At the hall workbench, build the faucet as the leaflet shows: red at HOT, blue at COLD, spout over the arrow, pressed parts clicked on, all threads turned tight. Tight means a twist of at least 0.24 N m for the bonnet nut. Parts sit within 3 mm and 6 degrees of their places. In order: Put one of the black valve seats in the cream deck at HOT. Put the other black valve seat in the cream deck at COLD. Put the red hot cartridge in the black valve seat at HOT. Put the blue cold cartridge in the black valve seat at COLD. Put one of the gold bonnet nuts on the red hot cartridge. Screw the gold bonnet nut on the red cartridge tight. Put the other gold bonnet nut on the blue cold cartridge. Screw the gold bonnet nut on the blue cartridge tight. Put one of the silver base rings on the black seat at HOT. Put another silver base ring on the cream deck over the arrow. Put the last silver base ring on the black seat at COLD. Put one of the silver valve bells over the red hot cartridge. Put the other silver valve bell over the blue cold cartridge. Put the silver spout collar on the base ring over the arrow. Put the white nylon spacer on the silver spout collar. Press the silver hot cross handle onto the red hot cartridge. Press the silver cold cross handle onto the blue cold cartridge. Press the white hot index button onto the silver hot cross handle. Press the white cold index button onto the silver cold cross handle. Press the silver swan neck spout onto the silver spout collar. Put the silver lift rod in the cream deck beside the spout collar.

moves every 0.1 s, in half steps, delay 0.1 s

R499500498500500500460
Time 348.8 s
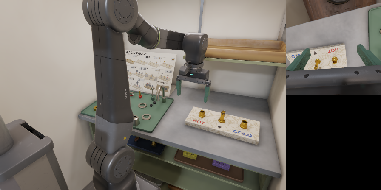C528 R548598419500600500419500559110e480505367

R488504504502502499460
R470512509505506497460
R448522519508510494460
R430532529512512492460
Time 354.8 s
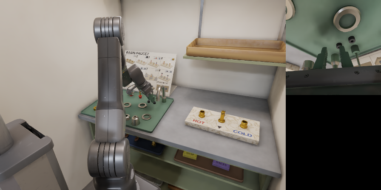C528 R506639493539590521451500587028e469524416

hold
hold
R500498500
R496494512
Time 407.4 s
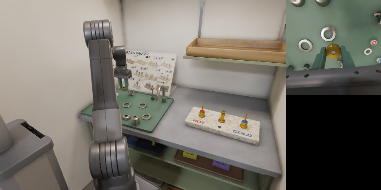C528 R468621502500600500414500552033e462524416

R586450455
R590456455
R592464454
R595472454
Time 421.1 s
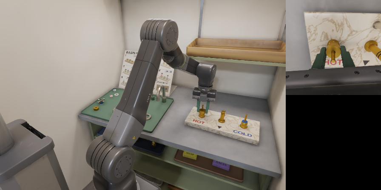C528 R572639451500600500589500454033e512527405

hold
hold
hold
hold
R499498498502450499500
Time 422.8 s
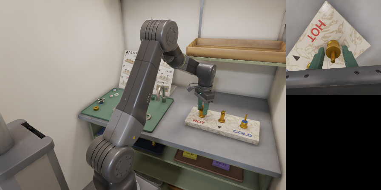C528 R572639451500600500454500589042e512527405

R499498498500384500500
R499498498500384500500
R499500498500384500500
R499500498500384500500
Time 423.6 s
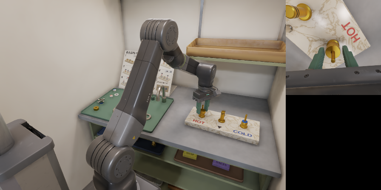C528 R572639451500600500421500438042e512527405

R499498498500384500500
R499498498500384500500
R499500498500384500500
R497500499502384499500
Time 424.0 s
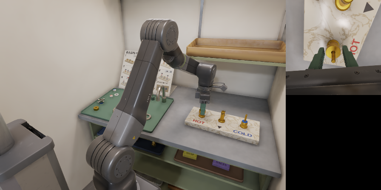C528 R572639451500600500497500400042e512527405

R499498498502392499482
R499498498500434500500
R499498498500476500500
hold
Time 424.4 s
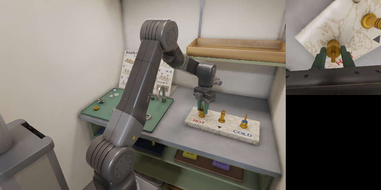C528 R572639451500600500547500412033e512527405

hold
hold
R499498498500550500500
R499498498500598500500
R499498498500614500500
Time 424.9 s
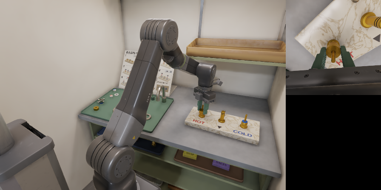C528 R572639451500600500523500403033e512527405

R499498498500616500500
R499498498500616500500
R499498498500616500500
R499498498500616500500
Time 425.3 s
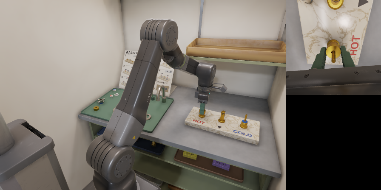C528 R572639451500600500441500419033e512527405

R499498498500616500500
R499498498500616500500
R498498497500616500500
R498498497500616500500
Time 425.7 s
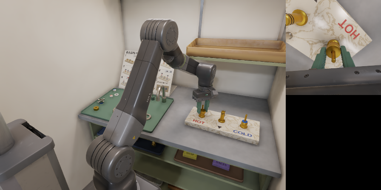C528 R572639451500600500400500494033e512527405

R498498497500616500500
R498498497500616500500
R498498497500616500500
R496498498500616500500
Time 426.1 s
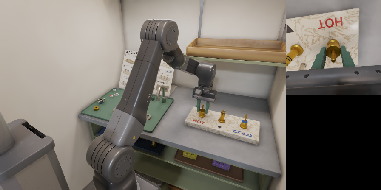C528 R573639451500600500431500572033e512527405

R496498498500616500500
R496498498500616500500
R496498498500616500500
R496498498500616500500
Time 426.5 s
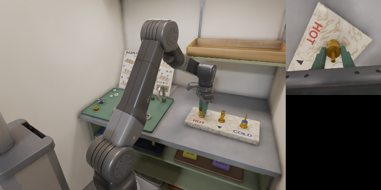C528 R573639451500600500511500599033e512527405

R496498498500616500500
R497498499500616500500
R497498499500616500500
R497498499500616500500
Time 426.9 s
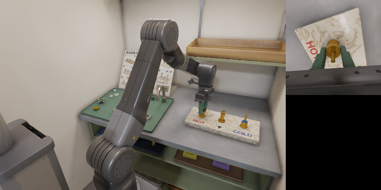C528 R572639451500600500583500555033e512527405

R497500499500616500500
R497500499500616500500
R497500499500608500510
R497498499500568500509
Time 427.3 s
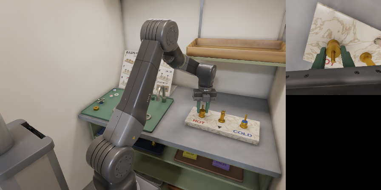C528 R572639451500600500596500472033e512527405

R497498499500524500500
hold
hold
hold
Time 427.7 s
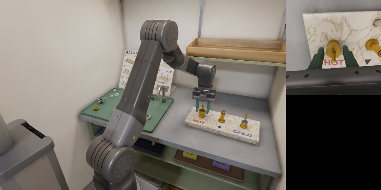C528 R572639451500600500589500454042e512527405

hold
hold
R499500498500452500500
R499500498500404500500
R500498500500386500500
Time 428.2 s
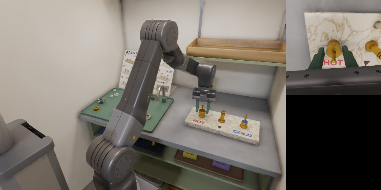C528 R572639451500600500597500477042e512528405

R499498498500384500500
R499498498500384500500
R499498498500384500500
R497498499500384500500
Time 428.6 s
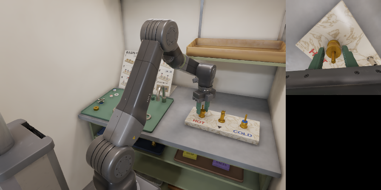C528 R572639451500600500580500559042e512528405

R497498499500384500500
R499498498500384500500
R499500498500384500500
R499500498500384500500
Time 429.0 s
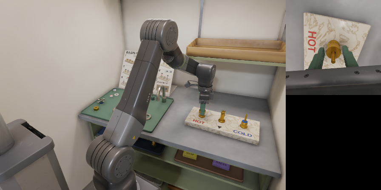C528 R572639451500600500506500600042e512527405

R499498498500386500500
R499498498500386500500
R499498498500384500500
R499498498500384500500
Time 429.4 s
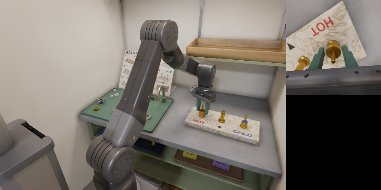C528 R572639451500600500428500569042e512527405

R499498498500384500500
R498498501500384500500
R498500501500384500500
R499500498500384500500
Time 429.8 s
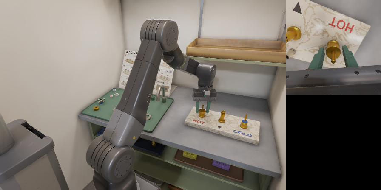C528 R572639451500600500401500489042e512528405

R499498498500384500500
R499498498500384500500
R499498498500384500500
R499498498502384499500
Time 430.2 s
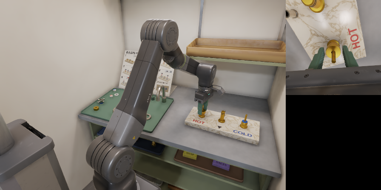C528 R572639451500600500445500416042e512528405

R499498498502384499500
R499498498500386500500
R497498499500394500481
R497500499500432500500
